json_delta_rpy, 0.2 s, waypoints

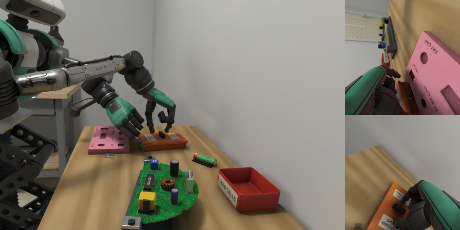R 558 -245 854, -1 -1 -100, 99 15 -1, 18, tips 15 23 125, 15 70 125, 6 43 74, -10 40 66, -22 40 60. L 490 -260 827, 66 9 -75, -13 99 0, 72, tips 15 12 123, 15 -105 124, 6 -43 74, -10 -40 66, -22 -39 59. Base. Camera 437 -944 1071, 22 95 -23, 98 -21 6

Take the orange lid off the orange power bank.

{"right": {"position": {"x": -0.2, "y": 0.1, "z": -5.5}, "rotation": {"roll": 0.0, "pitch": -0.1, "yaw": 0.0}, "grip": 0.20, "thumb": {"thumb_x": 0.1, "thumb_y": -0.6, "thumb_z": 0.0}, "index": {"index_x": -0.2, "index_y": 0.3, "index_z": 0.0}, "middle": {"middle_x": -0.1, "middle_y": 0.0, "middle_z": 0.1}, "ring": {"ring_x": -0.1, "ring_y": 0.3, "ring_z": 0.1}, "little": {"little_x": 0.3, "little_y": 0.3, "little_z": 0.1}}, "left": {"position": {"x": 14.8, "y": 2.8, "z": -17.4}, "rotation": {"roll": 0.0, "pitch": -0.1, "yaw": -0.1}, "thumb": {"thumb_x": -0.1, "thumb_y": -0.3, "thumb_z": 0.1}, "index": {"index_x": -0.1, "index_y": -0.2, "index_z": 0.5}, "middle": {"middle_x": 0.0, "middle_y": 0.0, "middle_z": -0.1}, "ring": {"ring_x": -0.4, "ring_y": 0.1, "ring_z": 0.8}, "little": {"little_x": 0.3, "little_y": 0.0, "little_z": -0.2}}, "base": {"forward": -0.1, "left": -0.2, "turn_left": 0.0}}
